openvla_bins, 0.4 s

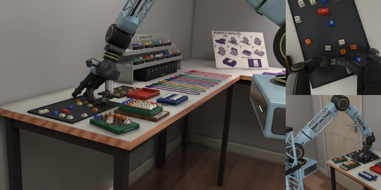R -188 31 1248, -33 94 0, -66 -23 72, 11, tips 0 -19 156, 30 111 168, 0 15 159, -30 125 157. Camera 340, 4 -97 -24

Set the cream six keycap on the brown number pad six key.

129 120 126 128 128 128 12 128 128 128 128 128 128 128 128 128 128 128 128
